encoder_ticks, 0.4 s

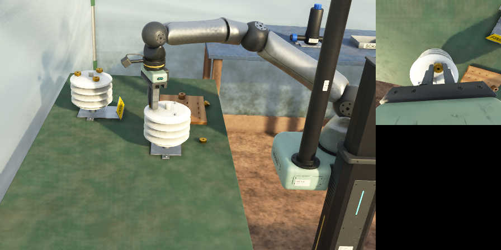R joints -57 65 81 65 -63 93 9, 41 637 163, 0 0 -100, 93 36 0, 22. Torso joints 495. Base. Camera -1235 608 774, 88 -6 -47, -3 -100 6
1394,2784,2965,2782,1329,3106,2153,22,495,0,0,2048

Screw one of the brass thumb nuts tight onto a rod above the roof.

1384,2741,2887,2783,1400,3065,2756,0,494,0,0,2048
